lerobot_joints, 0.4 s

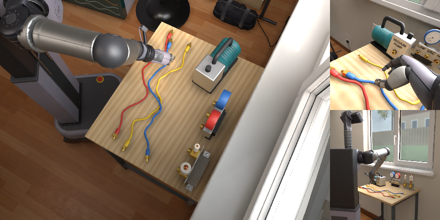R joints 104 28 27 116 8 48 -2, 479 -73 71, 19 47 -86, 90 -44 -5, 16, tips 12 19 104, 13 60 105, 5 37 62, -9 34 56. Torso joints 816. Base. Camera 441 -689 1101, 1 35 -94, 100 -9 -2
{"j1.pos": 104.5, "j2.pos": 28.2, "j3.pos": 26.9, "j4.pos": 115.8, "j5.pos": 7.6, "j6.pos": 48.5, "j7.pos": -1.6, "grip.pos": 20, "thumb_x.pos": 12.3, "thumb_y.pos": 19.3, "thumb_z.pos": 104.3, "index_x.pos": 12.6, "index_y.pos": 59.6, "index_z.pos": 104.9, "middle_x.pos": 5.1, "middle_y.pos": 36.7, "middle_z.pos": 62.4, "ring_x.pos": -8.6, "ring_y.pos": 33.8, "ring_z.pos": 55.5, "t1.pos": 815.7, "forward.pos": 0.0, "left.pos": 0.0, "turn_left.pos": 0.0}

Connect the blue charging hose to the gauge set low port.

{"j1.pos": 99.8, "j2.pos": 29.1, "j3.pos": 28.0, "j4.pos": 112.4, "j5.pos": 1.5, "j6.pos": 47.1, "j7.pos": 0.8, "grip.pos": 21, "thumb_x.pos": 12.0, "thumb_y.pos": 19.1, "thumb_z.pos": 104.3, "index_x.pos": 12.6, "index_y.pos": 60.4, "index_z.pos": 105.1, "middle_x.pos": 5.1, "middle_y.pos": 36.8, "middle_z.pos": 61.7, "ring_x.pos": -8.3, "ring_y.pos": 33.8, "ring_z.pos": 55.9, "t1.pos": 815.7, "forward.pos": -0.1, "left.pos": 0.2, "turn_left.pos": 0.0}
